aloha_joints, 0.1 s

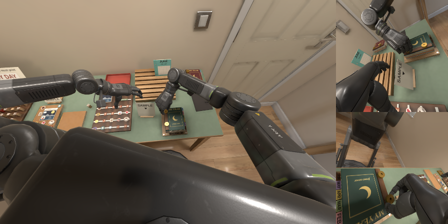R joints 64 -9 -88 51 104 -84 -101, 354 129 79, -1 0 -100, -92 40 1, 10, tips 15 29 124, 15 62 125, 7 45 63, -10 42 56, -22 42 51. L joints 95 94 -121 128 79 -34 -9, 308 316 162, 0 0 -100, -73 68 0, 96, tips 15 23 117, 21 -117 118, 4 -118 119, -13 -118 115, -28 -115 94. Torso joints 396. Base. Head 17 62. Camera 53 24 669, 45 13 -88, 29 -96 0
[1.653, 1.641, -2.105, 2.241, 1.374, -0.586, -0.163, 1.00, 0.015, 0.023, 0.117, 0.021, -0.117, 0.118, 0.004, -0.118, 0.119, -0.013, -0.118, 0.115, -0.028, -0.115, 0.094, 1.121, -0.151, -1.529, 0.892, 1.809, -1.469, -1.755, 0.10, 0.015, 0.029, 0.124, 0.015, 0.062, 0.125, 0.007, 0.045, 0.063, -0.010, 0.042, 0.056, -0.022, 0.042, 0.051, 0.396, 0.000, 0.000, 0.000, 0.295, 1.080]

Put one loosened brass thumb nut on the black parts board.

[1.653, 1.639, -2.105, 2.243, 1.370, -0.587, -0.157, 1.00, 0.015, 0.023, 0.117, 0.021, -0.117, 0.117, 0.004, -0.118, 0.118, -0.013, -0.118, 0.115, -0.028, -0.115, 0.094, 1.129, -0.163, -1.533, 0.877, 1.805, -1.491, -1.778, 0.00, 0.016, 0.040, 0.121, 0.017, 0.051, 0.121, 0.007, 0.045, 0.064, -0.011, 0.042, 0.056, -0.021, 0.041, 0.051, 0.396, 0.000, 0.000, 0.000, 0.295, 1.080]
